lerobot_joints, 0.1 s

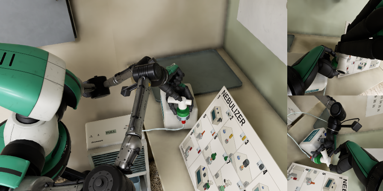R joints 116 11 -76 89 82 -61 -21, 518 172 234, 57 6 -82, -7 100 3, 26, tips 15 18 124, 15 76 125, 6 43 74, -10 40 66, -21 39 59. L joints 32 49 0 126 64 -69 69, 536 181 144, 20 -77 -60, -97 -26 1, 23, tips 14 -20 124, 22 -73 126, 6 -44 69, -10 -40 61, -21 -39 56. Torso joints 173. Base. Camera 487 -606 867, -9 77 -64, 100 6 -7
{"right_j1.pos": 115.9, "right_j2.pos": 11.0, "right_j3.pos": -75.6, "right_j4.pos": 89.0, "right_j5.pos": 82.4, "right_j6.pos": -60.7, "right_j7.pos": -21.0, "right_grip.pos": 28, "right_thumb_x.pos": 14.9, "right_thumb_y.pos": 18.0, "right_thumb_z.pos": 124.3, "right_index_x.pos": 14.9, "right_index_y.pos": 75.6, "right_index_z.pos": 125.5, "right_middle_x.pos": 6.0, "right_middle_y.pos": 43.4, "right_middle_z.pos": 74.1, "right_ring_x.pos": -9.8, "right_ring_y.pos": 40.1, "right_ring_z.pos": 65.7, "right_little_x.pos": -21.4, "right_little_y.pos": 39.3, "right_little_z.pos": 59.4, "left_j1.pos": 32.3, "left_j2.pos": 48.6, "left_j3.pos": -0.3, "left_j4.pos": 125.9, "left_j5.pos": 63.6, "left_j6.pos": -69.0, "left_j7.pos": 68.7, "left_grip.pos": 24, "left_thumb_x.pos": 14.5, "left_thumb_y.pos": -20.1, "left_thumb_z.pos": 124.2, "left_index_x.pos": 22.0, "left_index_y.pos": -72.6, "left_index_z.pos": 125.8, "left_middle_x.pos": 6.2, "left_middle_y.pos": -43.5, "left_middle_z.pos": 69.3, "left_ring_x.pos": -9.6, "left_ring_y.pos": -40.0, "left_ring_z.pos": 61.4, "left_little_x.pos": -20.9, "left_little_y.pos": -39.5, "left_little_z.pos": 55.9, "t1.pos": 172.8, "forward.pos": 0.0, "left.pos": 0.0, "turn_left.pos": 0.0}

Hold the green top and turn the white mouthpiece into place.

{"right_j1.pos": 119.4, "right_j2.pos": 8.8, "right_j3.pos": -80.3, "right_j4.pos": 88.9, "right_j5.pos": 77.1, "right_j6.pos": -61.6, "right_j7.pos": -9.1, "right_grip.pos": 28, "right_thumb_x.pos": 14.6, "right_thumb_y.pos": 18.4, "right_thumb_z.pos": 124.3, "right_index_x.pos": 14.8, "right_index_y.pos": 76.0, "right_index_z.pos": 125.4, "right_middle_x.pos": 5.9, "right_middle_y.pos": 43.7, "right_middle_z.pos": 73.7, "right_ring_x.pos": -9.9, "right_ring_y.pos": 40.1, "right_ring_z.pos": 65.0, "right_little_x.pos": -21.2, "right_little_y.pos": 39.3, "right_little_z.pos": 59.4, "left_j1.pos": 33.4, "left_j2.pos": 48.7, "left_j3.pos": -0.4, "left_j4.pos": 124.8, "left_j5.pos": 66.1, "left_j6.pos": -69.1, "left_j7.pos": 66.3, "left_grip.pos": 8, "left_thumb_x.pos": 18.1, "left_thumb_y.pos": -54.4, "left_thumb_z.pos": 112.4, "left_index_x.pos": 19.8, "left_index_y.pos": -37.1, "left_index_z.pos": 111.4, "left_middle_x.pos": 6.2, "left_middle_y.pos": -43.5, "left_middle_z.pos": 66.3, "left_ring_x.pos": -9.6, "left_ring_y.pos": -40.0, "left_ring_z.pos": 58.4, "left_little_x.pos": -20.8, "left_little_y.pos": -39.5, "left_little_z.pos": 54.5, "t1.pos": 171.0, "forward.pos": 0.0, "left.pos": 0.0, "turn_left.pos": 0.0}
